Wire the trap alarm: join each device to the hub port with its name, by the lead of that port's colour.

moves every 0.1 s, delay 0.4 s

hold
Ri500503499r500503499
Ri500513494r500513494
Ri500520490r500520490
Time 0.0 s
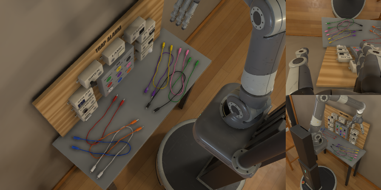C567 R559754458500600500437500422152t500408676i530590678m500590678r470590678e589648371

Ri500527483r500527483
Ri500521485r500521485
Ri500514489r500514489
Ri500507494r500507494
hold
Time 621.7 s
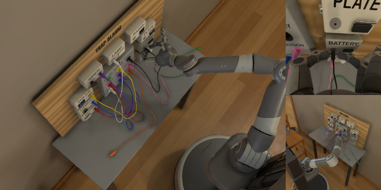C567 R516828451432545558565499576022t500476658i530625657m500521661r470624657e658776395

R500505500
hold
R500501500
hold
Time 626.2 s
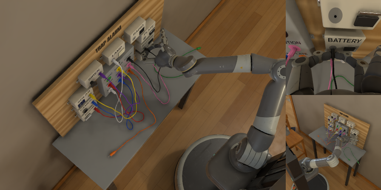C567 R515831452432546558565499576007t500483657i530626655m500513659r470626656e657778397

hold
hold
R496499503e498504503
R497499502
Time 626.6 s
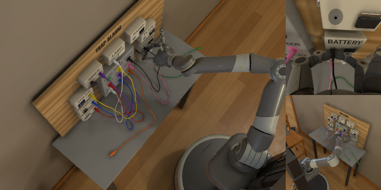C567 R514831453432546558565499576007t500483656i530626656m500513659r470626656e656778397

hold
R497499502
hold
hold
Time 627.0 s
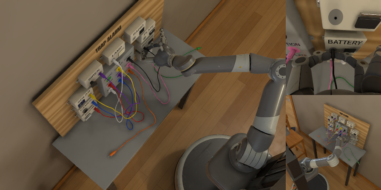C567 R514831453432546558565499576007t500483656i530626656m500513659r470626656e656778398

hold
R498499501t500509496m500485492
R499499500t500500501m500499500
Rt500498500m500501500
R499500501t500497500m500502500
Rt500496499m500502499
R500500500m500502500
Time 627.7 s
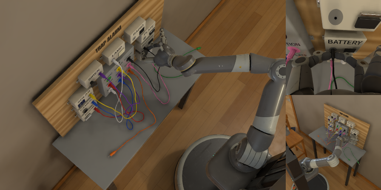C567 R514831453432546558565499576007t500483657i530626656m500513659r470626656e656778398

Rm500502500
R502498498t500500501m500503500
R508491493i500499501r500499501
R517485487m500502500
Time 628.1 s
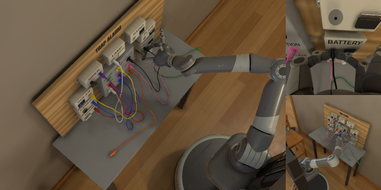C567 R514831453432545558565499576014t500479657i530626656m500516659r470626656e656779398

R529483482499501499500e524479474
R539485481498502497500i500499501e528475465
R548490490496506493500e523468457
R552495501493510489500e513467455
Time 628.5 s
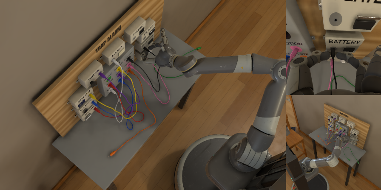C567 R517829451432545558565499576017t500478657i530626656m500519660r470626656e658777396

R551499511491515487500e500470461
R547503517489520488500
R539511519488525490500
R533518519488530492500
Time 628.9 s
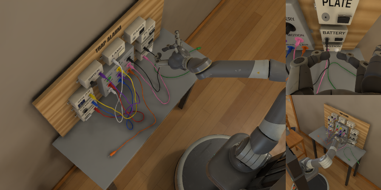C567 R535823446440552560570497572018t500478657i530625657m500519660r470625656e669766381

R528522518488533493500e455488503
R524523518489534495500e465506526
R519526518488535497500e471522543
R514530516488536498500e466525543
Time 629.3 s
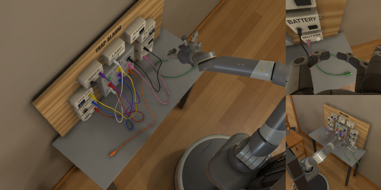C567 R555827453469570565588495547018t500479657i530625657m500519660r470625656e665754368

R510533514488536500500e460522535
R507534512489535502500e460521529
R505534510490532503500e466523526
R503533508492529503500e472523522
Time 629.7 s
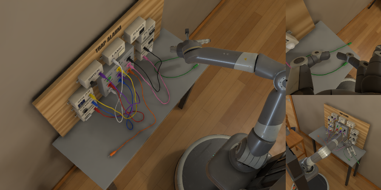C567 R566838460505582557600495498018t500479657i530625657m500519660r470625656e650755377

R502526505494523503500e480519517
R501519502496516502500
R500509501
R500503500500502500500
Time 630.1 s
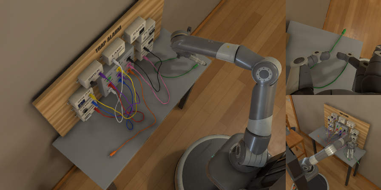C567 R569853465526590534587494451018t500479657i530625657m500519660r470625657e634765390

hold
hold
hold
R502505502
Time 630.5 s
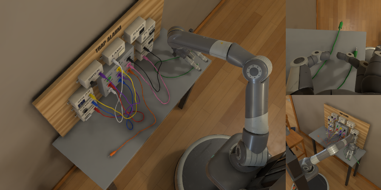C567 R569860466530592524575493435018t500479657i530625657m500519660r470625657e628771395

R505511504500499501500
R506516505
R506517505
R504515504
R503511503
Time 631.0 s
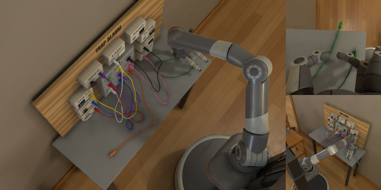C567 R570861466530592524575493434018t500479657i530625657m500519660r470625657e628772395

hold
hold
Rt500499501
hold
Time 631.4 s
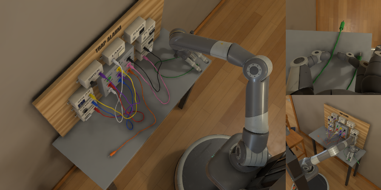C567 R572868468529593524576493435018t500479657i530625657m500519660r470625657e629774397

Rt500503501m500496501
R500501500t500504501
Rt500505500m500495500
Rt500504500m500494499
Rt500503500
Rt500503500m500495500
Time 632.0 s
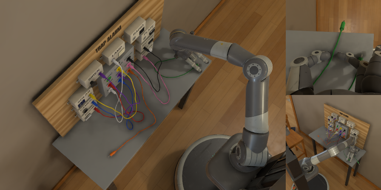C567 R572869468529593524576494435017t500479658i530625657m500519660r470625657e630774398

Rt500503500m500496500
Rt500504500m500495500
Rt500504500m500495500
Rt500504500m500495500
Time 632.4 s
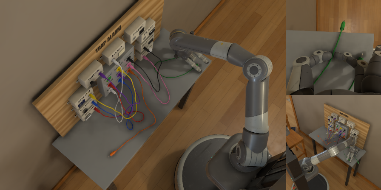C567 R572869468529593524576494435005t500484658i530625657m500512660r470625657e630775398

Rt500500499m500499499
Rt500504498i500498501m500493496r500498502
Rt500507496i500495505m500488493r500494505
Rt500509495i500493506m500485491r500491508
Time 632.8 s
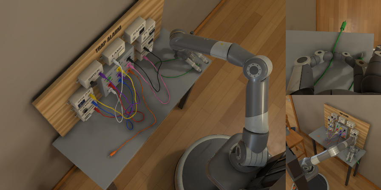C567 R572869468529593524576494435000t500486658i530625657m500509661r470625657e630775398

Ri500492506r500492507
Ri500492506r500492506
Ri500492506r500491507
Ri500492505r500489508
